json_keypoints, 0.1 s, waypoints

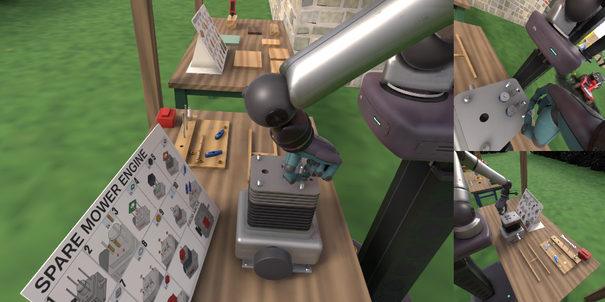R 313 199 231, 0 0 -100, -88 -48 0, 3, tips 18 33 107, 20 58 108, 7 45 63, -10 43 56, -22 42 51. Base. Camera 452 657 628, 3 -81 -59, -100 -6 3
{"arm": {"points": [313.5, 199.8, 351.5, 323.4, 204.9, 231.4, 302.9, 193.6, 231.5], "thumb": [18.1, 33.0, 106.6], "index": [19.6, 58.2, 107.6], "middle": [6.6, 44.6, 62.9], "ring": [-9.7, 42.7, 56.1], "little": [-22.0, 42.2, 50.7]}, "base": [0.0, 0.0, 0.000]}

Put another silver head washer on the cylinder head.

{"arm": {"points": [313.1, 199.5, 347.2, 321.6, 204.4, 227.2, 304.1, 194.8, 227.2], "thumb": [17.6, 38.4, 103.4], "index": [20.3, 51.6, 104.0], "middle": [6.6, 44.1, 63.5], "ring": [-9.8, 42.9, 56.1], "little": [-21.5, 41.7, 51.1]}, "base": [-0.2, 0.3, 0.000]}
